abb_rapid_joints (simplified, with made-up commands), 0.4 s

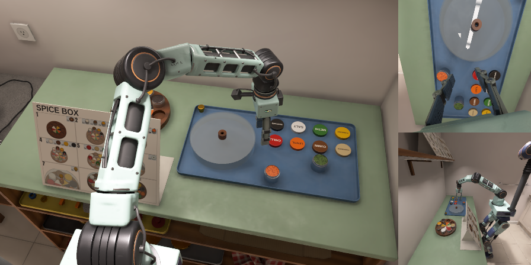R joints -8 59 -57 83 50 64 15, 555 -255 139, 1 -5 -100, 95 32 -1, 60. Torso joints 395. Base. Camera -165 -257 1043, 59 18 -79, 22 -97 -6
MoveAbsJ [-8.3,58.8,-56.6,82.9,50.1,63.7,15.1], v10, fine, tool0;
g_MoveTo 60.5;
Set_torso [395.2];
Set_base [0.0,0.0,0.0];

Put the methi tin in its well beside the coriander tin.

MoveAbsJ [6.9,63.9,-53.3,70.1,50.0,67.2,2.1], v300, fine, tool0;
Set_base [0.0,0.2,0.0];
